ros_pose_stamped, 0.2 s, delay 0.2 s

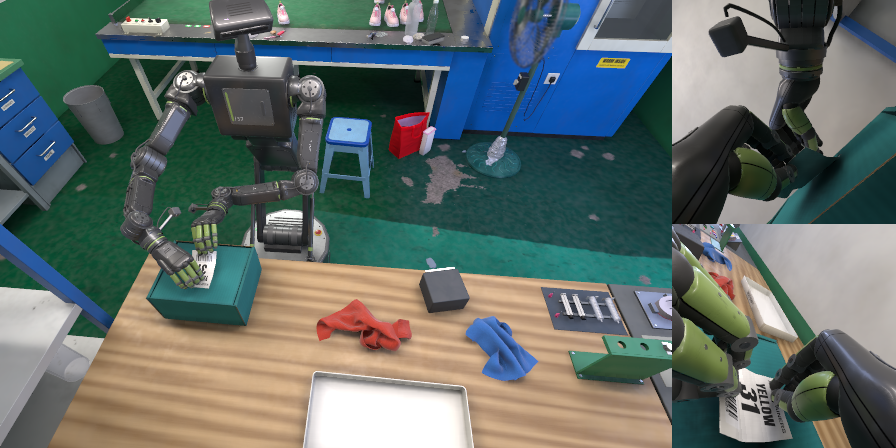R 684 -56 164, 21 35 -91, 47 78 41, 0, tips 15 41 124, 21 51 126, 4 49 125, -13 51 122, -28 53 109. L 601 -63 182, 87 16 -46, -48 14 -86, 0, tips 16 -41 123, 21 -51 125, 4 -51 125, -12 -46 120, -27 -49 109. Base. Camera 1172 391 1045, -63 -5 -77, -7 100 0
right_pose: {position: {x: 0.6841, y: -0.0564, z: 0.1641}, orientation: {x: 0.262, y: 0.943, z: 0.200, w: 0.053}}
right_gripper: {position: 0.0000}
right_thumb: {thumb_x: 0.0148, thumb_y: 0.0413, thumb_z: 0.1241}
right_index: {index_x: 0.0215, index_y: 0.0511, index_z: 0.1257}
right_middle: {middle_x: 0.0037, middle_y: 0.0494, middle_z: 0.1250}
right_ring: {ring_x: -0.0126, ring_y: 0.0506, ring_z: 0.1219}
right_little: {little_x: -0.0280, little_y: 0.0529, little_z: 0.1088}
left_pose: {position: {x: 0.6012, y: -0.0632, z: 0.1817}, orientation: {x: -0.590, y: 0.618, z: -0.283, w: 0.435}}
left_gripper: {position: 0.0000}
left_thumb: {thumb_x: 0.0157, thumb_y: -0.0409, thumb_z: 0.1233}
left_index: {index_x: 0.0206, index_y: -0.0510, index_z: 0.1254}
left_middle: {middle_x: 0.0039, middle_y: -0.0512, middle_z: 0.1248}
left_ring: {ring_x: -0.0122, ring_y: -0.0458, ring_z: 0.1202}
left_little: {little_x: -0.0272, little_y: -0.0489, little_z: 0.1093}
base: {forward: 0.0000, left: 0.0000, turn_left: 0.000}

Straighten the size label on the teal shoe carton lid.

right_pose: {position: {x: 0.6848, y: -0.0577, z: 0.1578}, orientation: {x: 0.262, y: 0.943, z: 0.200, w: 0.054}}
right_thumb: {thumb_x: 0.0155, thumb_y: 0.0452, thumb_z: 0.1231}
right_index: {index_x: 0.0212, index_y: 0.0479, index_z: 0.1246}
right_middle: {middle_x: 0.0038, middle_y: 0.0488, middle_z: 0.1248}
right_ring: {ring_x: -0.0126, ring_y: 0.0505, ring_z: 0.1219}
left_pose: {position: {x: 0.6013, y: -0.0634, z: 0.1821}, orientation: {x: -0.590, y: 0.618, z: -0.283, w: 0.435}}
left_thumb: {thumb_x: 0.0161, thumb_y: -0.0569, thumb_z: 0.1170}
left_index: {index_x: 0.0196, index_y: -0.0372, index_z: 0.1194}
left_middle: {middle_x: 0.0046, middle_y: -0.0456, middle_z: 0.1214}
left_ring: {ring_x: -0.0122, ring_y: -0.0459, ring_z: 0.1202}
left_little: {little_x: -0.0279, little_y: -0.0497, little_z: 0.1093}
